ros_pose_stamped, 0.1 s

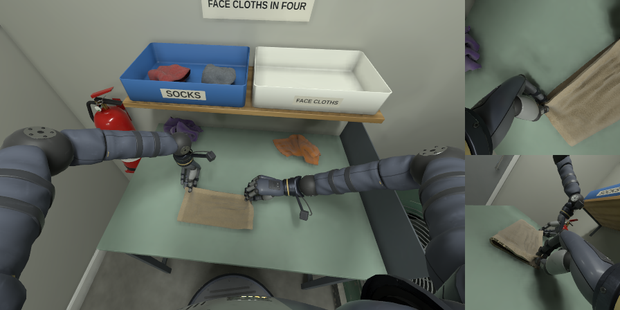R 436 -103 825, 11 55 -83, 16 81 56, 0, tips 18 41 124, 22 56 127, 6 53 126, -12 47 122, -28 49 109. L 499 116 825, -57 20 -80, -75 27 60, 0, tips 13 -37 124, 22 -50 126, 7 -50 127, -13 -48 122, -27 -49 109. Base. Head -6 52. Camera 126 -8 1488, 62 -6 -78, -10 -100 0
right_pose: {position: {x: 0.4356, y: -0.1033, z: 0.8247}, orientation: {x: 0.095, y: 0.951, z: 0.294, w: 0.030}}
right_gripper: {position: 0.0000}
right_thumb: {thumb_x: 0.0179, thumb_y: 0.0409, thumb_z: 0.1235}
right_index: {index_x: 0.0222, index_y: 0.0560, index_z: 0.1265}
right_middle: {middle_x: 0.0063, middle_y: 0.0527, middle_z: 0.1255}
right_ring: {ring_x: -0.0122, ring_y: 0.0473, ring_z: 0.1218}
right_little: {little_x: -0.0278, little_y: 0.0491, little_z: 0.1092}
left_pose: {position: {x: 0.4991, y: 0.1159, z: 0.8255}, orientation: {x: 0.546, y: -0.775, z: -0.261, w: 0.184}}
left_gripper: {position: 0.0000}
left_thumb: {thumb_x: 0.0130, thumb_y: -0.0368, thumb_z: 0.1244}
left_index: {index_x: 0.0217, index_y: -0.0498, index_z: 0.1255}
left_middle: {middle_x: 0.0069, middle_y: -0.0495, middle_z: 0.1266}
left_ring: {ring_x: -0.0129, ring_y: -0.0475, ring_z: 0.1218}
left_little: {little_x: -0.0272, little_y: -0.0489, little_z: 0.1093}
base: {forward: 0.0000, left: 0.0000, turn_left: 0.000}
head: {pan: -0.098, tilt: 0.900}

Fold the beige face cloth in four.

right_pose: {position: {x: 0.4354, y: -0.1045, z: 0.8249}, orientation: {x: 0.097, y: 0.971, z: 0.219, w: 0.021}}
right_thumb: {thumb_x: 0.0160, thumb_y: 0.0439, thumb_z: 0.1200}
right_index: {index_x: 0.0204, index_y: 0.0554, index_z: 0.1240}
right_middle: {middle_x: 0.0043, middle_y: 0.0582, middle_z: 0.1241}
right_ring: {ring_x: -0.0133, ring_y: 0.0614, ring_z: 0.1228}
right_little: {little_x: -0.0288, little_y: 0.0618, little_z: 0.1102}
left_pose: {position: {x: 0.5013, y: 0.1162, z: 0.8243}, orientation: {x: 0.559, y: -0.793, z: -0.200, w: 0.140}}
left_thumb: {thumb_x: 0.0160, thumb_y: -0.0443, thumb_z: 0.1204}
left_index: {index_x: 0.0207, index_y: -0.0548, index_z: 0.1250}
left_middle: {middle_x: 0.0044, middle_y: -0.0560, middle_z: 0.1246}
left_ring: {ring_x: -0.0134, ring_y: -0.0596, ring_z: 0.1218}
left_little: {little_x: -0.0287, little_y: -0.0605, little_z: 0.1103}
base: {forward: -0.0001, left: 0.0000, turn_left: 0.001}
head: {pan: -0.101, tilt: 0.899}
